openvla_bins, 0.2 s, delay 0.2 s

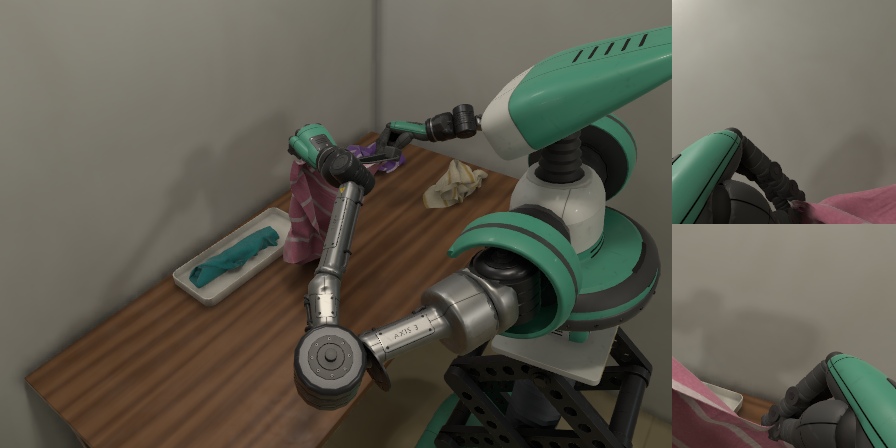R 112 -167 1326, -56 73 38, -70 -67 24, 0, tips 15 45 125, 26 47 125, 6 49 126, -10 43 56, -22 42 51. L -55 -139 1079, -29 23 93, 38 92 -11, 0, tips 13 -35 125, 25 -47 125, 7 -47 125, -10 -43 56, -22 -42 51. Base. Camera 1708, -4 -78 -62

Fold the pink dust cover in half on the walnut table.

126 114 120 150 128 128 0 128 128 128 128 128 128 128 128 128 128 128 128 128 128 128 124 140 128 127 122 122 0 128 128 128 128 128 128 128 128 128 128 128 128 128 128 128 128 128 128
